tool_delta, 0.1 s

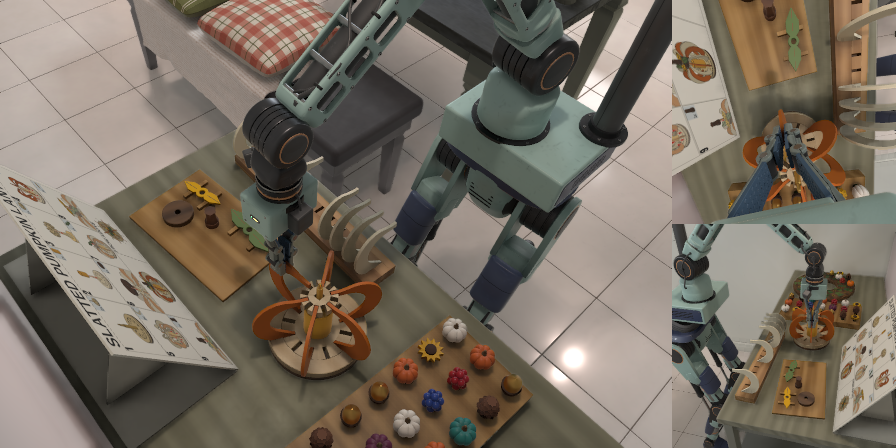R -42 795 539, 0 100 0, 67 0 74, 4. Base. Camera 939, 4 79 61, 100 -6 0

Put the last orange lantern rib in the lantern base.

R500500509500500500496 B500500500
